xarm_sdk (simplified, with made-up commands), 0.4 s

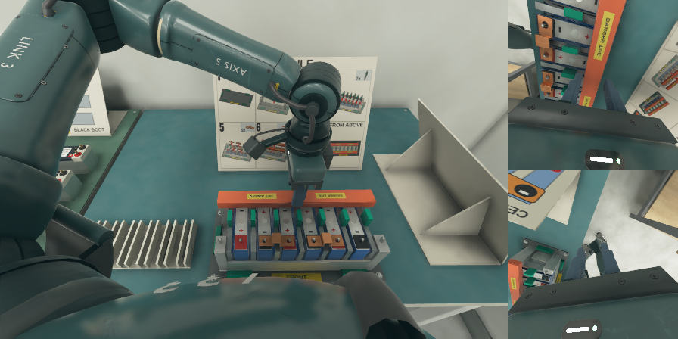R 350 -300 183, 0 0 -100, -50 -87 0, 29. L 385 68 135, 1 -1 -100, 91 42 1, 40. Base. Head 24 47. Camera 102 32 491, 62 28 -73, 41 -91 0
right.set_servo_cartesian([350.2, -299.6, 183.0, -179.9, 0.1, -29.7])
right.set_gripper_position(228)
left.set_servo_cartesian([385.2, 68.5, 135.0, 179.6, 0.7, 114.6])
left.set_gripper_position(313)
base.move(0.0, 0.0, 0.0)
head.move(24.0, 47.2)

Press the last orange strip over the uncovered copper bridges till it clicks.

right.set_servo_cartesian([350.4, -299.3, 182.8, -179.9, 0.0, -29.7])
left.set_servo_cartesian([377.6, 136.2, 153.3, 179.6, 0.5, 113.0])
base.move(0.0, -0.1, 0.0)
